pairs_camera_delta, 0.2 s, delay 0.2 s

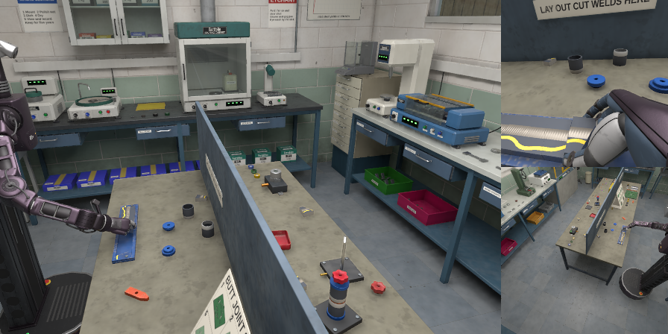R -505 244 1404, -9 39 92, 100 1 9, 33, tips 13 8 105, 12 69 106, 5 38 53, -9 36 47, -18 35 43. Base. Camera 812, -1 -92 -40

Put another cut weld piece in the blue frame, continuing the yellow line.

position x=+0 y=+3 z=+3 rotation rx=+0.8 ry=+0.7 rz=-1.7 grip=-15 thumb thumb_x=+2 thumb_y=+20 thumb_z=-2 index index_x=+2 index_y=-18 index_z=-3 middle middle_x=+0 middle_y=+0 middle_z=+0 ring ring_x=+0 ring_y=+0 ring_z=+0 little little_x=+0 little_y=+0 little_z=+0 | base forward=+0 left=+0 turn_left=+0.0
